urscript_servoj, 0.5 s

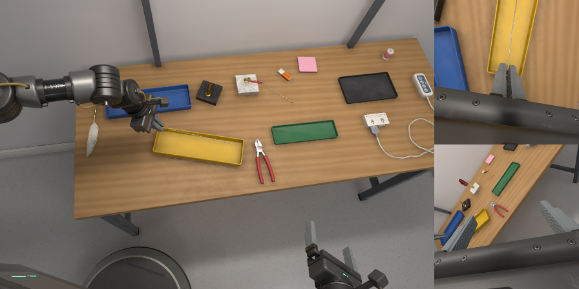R joints 79 114 -66 137 -44 -9 -42, 402 -523 315, 83 5 -56, -19 -92 -36, 110. L joints 99 9 -110 74 -53 16 -103, 627 14 138, 10 -34 -93, -99 -12 -6, 5. Torso joints 725. Base. Camera 244 -256 1060, 38 7 -92, 30 -95 5
servoj([1.3758, 1.9839, -1.1508, 2.3983, -0.7736, -0.1606, -0.7311]) # right
rq_move(0) # right
servoj([1.7245, 0.1511, -1.9260, 1.2863, -0.9186, 0.2752, -1.7916]) # left
rq_move(244) # left
set_torso([0.725])
set_base([0.000, 0.000, 0.0000])

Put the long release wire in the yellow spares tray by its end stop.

servoj([1.5969, 0.1282, -1.9719, 1.2241, -0.8349, 0.2055, -1.8414]) # left
rq_move(254) # left
set_base([0.000, 0.000, -0.0002])
